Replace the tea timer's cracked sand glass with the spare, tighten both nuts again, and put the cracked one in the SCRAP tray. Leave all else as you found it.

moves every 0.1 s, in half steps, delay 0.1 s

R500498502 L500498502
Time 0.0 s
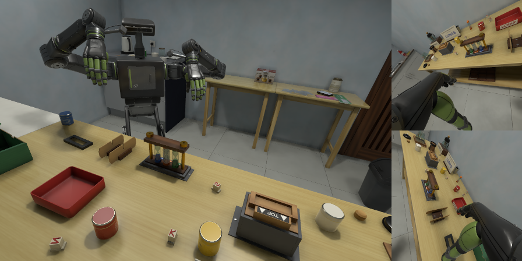C527 R414547438500600500531500405096t515488623i521606624m504606625r487607622l472604602e342537479 L500568473501600500468500595096t515512623i521394624m504394625r487393622l472396602e536554550

R500494502 L500494502
R500484502e500486500 L498484502e500486500
R497468503e498470500 L498468502e500470500
R497456503e500460500 L498456502e500458500
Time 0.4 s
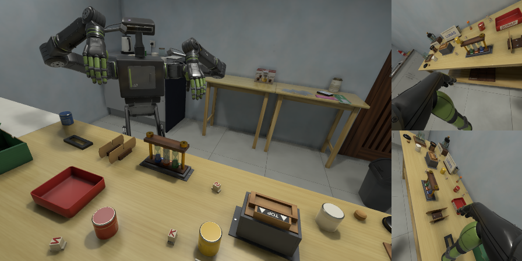C527 R414545438500600500531500405096t515488623i521606624m504606625r487607622l472604602e342536479 L500566473501600500468500595096t515512623i521394624m504394625r487393622l472396602e536552549

R498448502e504456501 L500448502e498456498
R500450502e504456501 L500448502e498458498
R500454502e502458500 L498454502e498460498
R500460502e500462500 L498460502e500462500
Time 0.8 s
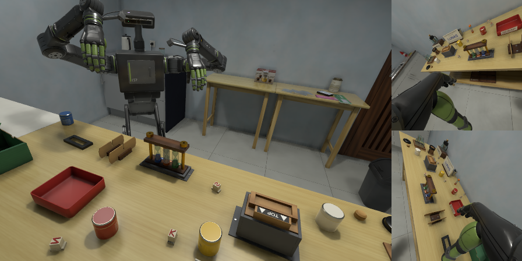C527 R414534438500600500531500405096t515488623i521606624m504606625r487607622l472604602e343526479 L500555473501600500468500595096t515512623i521394624m504394625r487393622l472396602e536543549

R498462502e500464498 L500462502e500464500
R498458502e500462498 L500458502e500462500
R498456502e500458500 L500456502e500458500
R500458502e500458500 L498458502e500458500
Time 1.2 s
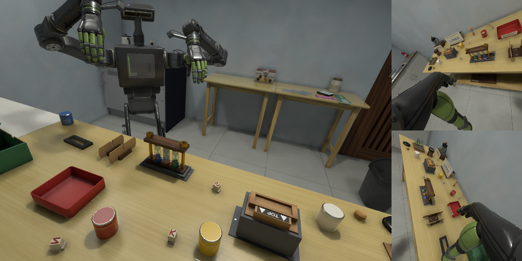C527 R414526438500600500531500405096t515488623i521606624m504606625r487607622l472604602e343518479 L500547473501600500468500595096t515512623i521394624m504394625r487393622l472396602e536535549

R500458502e500460500 L500458502e500460500
R500458502e500460500 L500458502e500460500
R498462502e498462498 L500462502e500462500
R497472503e497468497 L497472503e502468502
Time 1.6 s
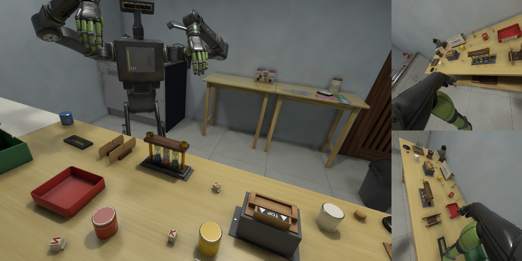C527 R414517438500600500531500405096t515488623i521606624m504606625r487607622l472604602e343509479 L500538473501600500468500595096t515512623i521394624m504394625r487393622l472396602e536525549

R498486502 L497484503
R500496502
L500498502
hold
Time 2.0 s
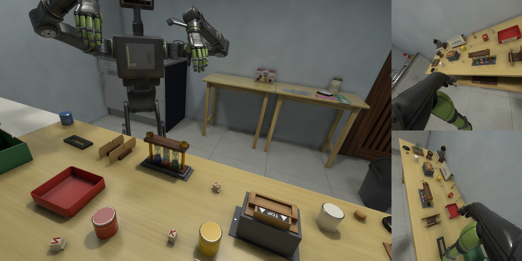C527 R414515438500600500531500405096t515488623i521606624m504606625r487607622l472604602e342505479 L500536473501600500468500595096t515512623i521394624m504394625r487393622l472396602e537521550

hold
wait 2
Li501500500r500516501l500505502
Li502500500m501500500r500543492l502529507
Li502500500m502500500r502561465l506557491
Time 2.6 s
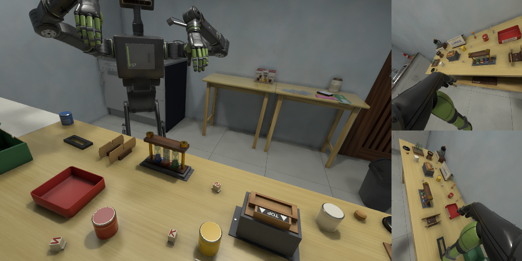C527 R414515438500600500531500405096t515488623i521606624m504606625r487607622l472604602e342504479 L500536473501600500468500595096t515512623i521394624m504394625r488398622l472397603e536521550

Lr503546448l507557463
Ll504531455
Ll500506469
Ll500500490
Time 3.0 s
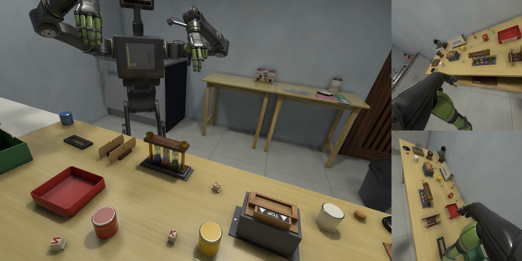C527 R414515438500600500531500405096t515488623i521606624m504606625r487607622l472604602e342504479 L500536473501600500468500595096t515512623i523394624m506394625r490460573l479462572e536521550

Lr500499496l501499496
hold
Ri501500500m501500500r500484501l500495502 Lr500500498l500500498
Ri502500500r500456492l502471507 Lr500500499l500500499
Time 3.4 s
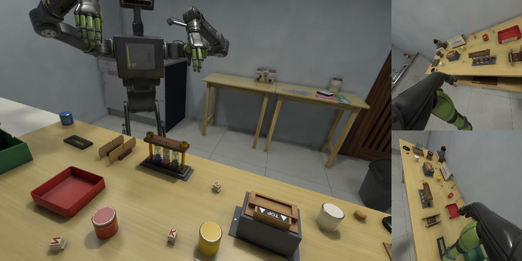C527 R414515438500600500531500405096t515488623i521606624m504606625r487607622l472604602e342504479 L500536473501600500468500595096t515512623i523394624m506394625r490460567l479461560e536521550

Ri502500500m502500500r502439465l506443491
Rr503454448l507443463
Rr502481459l504470455
Rl500494469
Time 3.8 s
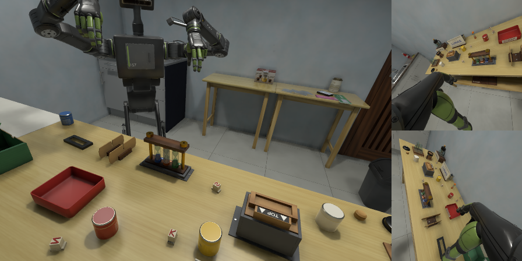C527 R414515438500600500531500405096t515488623i523605624m506606625r489542588l478545592e342504479 L500536473501600500468500595096t515512623i523394624m506394625r490460566l479461560e536521550

Rl500500490
Rr500501496l501500496
R499498504
R503502507502498498500r500500498
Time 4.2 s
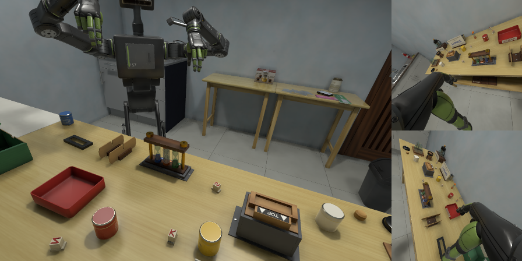C527 R414515438500600500531500405096t515488623i523606624m506606625r490540568l478538562e342504479 L500536473501600500468500595096t515512623i523394624m506394625r490460566l479461560e536521550

R510508510505498495500l500500499
R517512514510498490500e498502500
R522518521515496487500e496500499
R527522528517496485500e496504499
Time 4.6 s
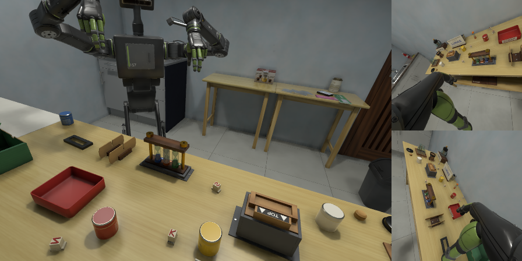C527 R416517440504600505532503405096t515488623i523606624m506606625r490540566l479539560e342505479 L500536473501600500468500595096t515512623i523394624m506394625r490460566l479461560e536521550

R534526534522496482500e496506499
R538528541527496479500e497510497
R541528548534496477500e495512497
R542528554540498474500e495512497
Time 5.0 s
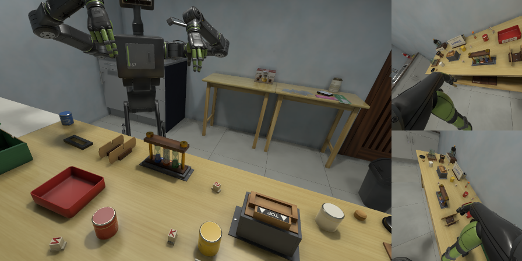C527 R424522447516596521537514408096t515488623i523606624m506606625r490540566l479539560e341506479 L500536473501600500468500595096t515512623i523394624m506394625r490460566l479461560e537521550

R542524560545502473500e492512498
R543518565551506472500e492514498
R545514569557508471500e495516497
R543506568563512473500e490516498
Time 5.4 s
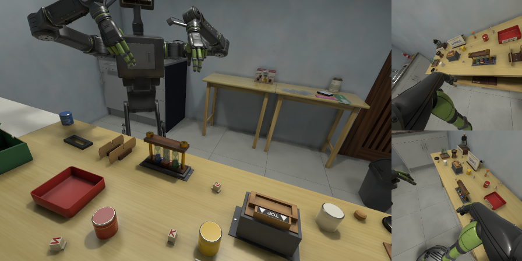C527 R435527461534579551541536416096t515488623i523606624m506606625r490540566l479539560e339509478 L500536473501600500468500595096t515512623i523394624m506394625r490460566l479461560e537521550

R540496564571516472500e490516498
R539486557577520474500e490516498
R535480546583524477500e490518498
R534472532588530480500e490516500
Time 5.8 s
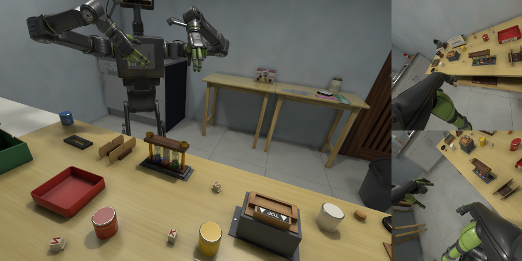C527 R445526475554536576543566438096t515488623i523606624m506606625r490540566l479539560e337512478 L500536473501600500468500595096t515512623i523394624m506394625r490460566l479461560e537521550

R532468515591534485500e490518500
R529464498597538488500e490516500
R527466479602540491500e490514500
R523470460610544495500e492512500
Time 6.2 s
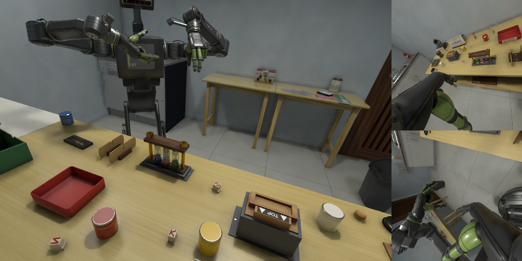C527 R453517479573478564542589482096t515488623i523606624m506606625r490540566l479539560e335515478 L500536473501600500468500595096t515512623i523394624m506394625r490460566l479461560e536521550

R520478445613546498500e489510502
R514490435616546502500e494508501
R509504428620548505500e496504501
R503522429622548506500e498500502
